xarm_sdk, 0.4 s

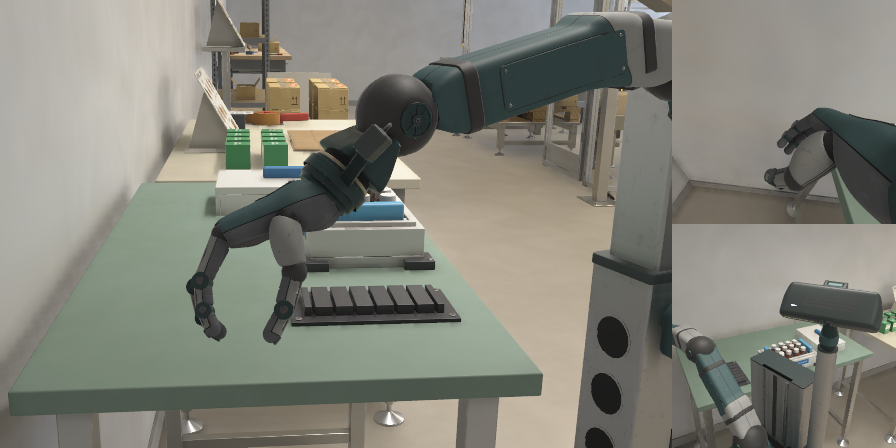R 88 -761 140, 43 -30 -86, -57 -82 0, 35, tips 15 22 125, 21 72 125, 4 72 125. Base. Camera 678 -954 393, -87 41 -26, 42 91 2
arm.set_servo_cartesian([88.0, -760.8, 139.6, -179.9, -31.2, -35.1])
arm.set_gripper_position(314)
arm.move_thumb(15.1, 21.7, 124.6)
arm.move_index(20.9, 72.3, 125.1)
arm.move_middle(4.1, 72.0, 125.1)
base.move(0.0, 0.0, 0.0)

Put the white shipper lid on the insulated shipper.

arm.set_servo_cartesian([88.1, -760.8, 139.5, -179.9, -31.3, -35.1])
arm.set_gripper_position(313)
arm.move_thumb(15.3, 21.4, 124.2)
arm.move_index(20.9, 72.5, 125.1)
arm.move_middle(4.0, 72.4, 125.2)
base.move(-9.2, 0.0, -0.2)
